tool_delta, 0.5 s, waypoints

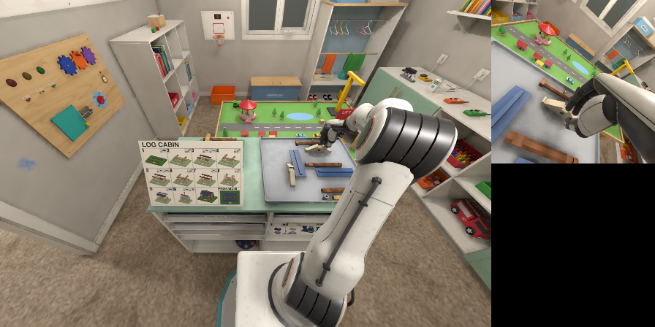R 435 594 676, 1 100 2, 6 -2 100, 13, tips 22 49 176, 34 83 178, 9 83 177, -14 57 93, -30 56 84. Base. Head 0 48. Camera 692, 0 74 67, 100 0 0

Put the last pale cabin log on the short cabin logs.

R479388510502500495492t500506499i500497499m500495499r500500499l500500499 B500500500 E499500
